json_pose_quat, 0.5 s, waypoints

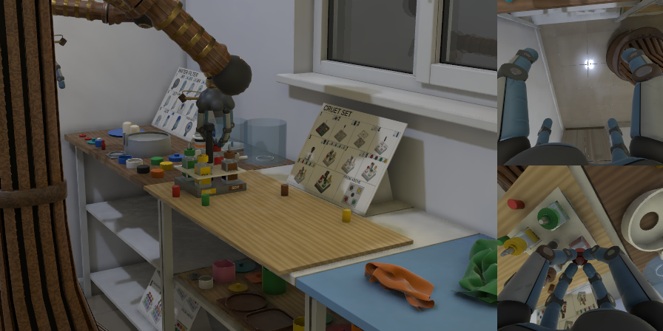R 551 89 153, 0 0 -100, 98 18 0, 24, tips 0 -22 179, 22 0 179, 0 22 179, -21 1 179. L 110 655 310, 0 0 -100, 66 -75 0, 195, tips 0 110 179, 110 0 179, 0 -110 179, -110 0 179. Base. Camera -548 -2062 698, 48 84 -25, 87 -49 0
{"right": {"position": [0.551, 0.089, 0.153], "rotation": [0.001, 0.642, 0.767, -0.002], "gripper": 0.024, "thumb": [0.000, -0.022, 0.179], "index": [0.022, 0.000, 0.179], "middle": [0.000, 0.022, 0.179], "ring": [-0.021, 0.001, 0.179]}, "left": {"position": [0.110, 0.655, 0.310], "rotation": [0.002, -0.936, -0.352, 0.000], "gripper": 0.195, "thumb": [0.000, 0.110, 0.179], "index": [0.110, 0.000, 0.179], "middle": [0.000, -0.110, 0.179], "ring": [-0.110, 0.000, 0.179]}, "base": [0.000, 0.000, 0.000]}

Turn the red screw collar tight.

{"right": {"position": [0.551, 0.089, 0.156], "rotation": [0.003, 0.800, 0.599, 0.000], "thumb": [0.000, -0.021, 0.179], "ring": [-0.021, 0.000, 0.179]}, "left": {"position": [0.111, 0.655, 0.309]}}
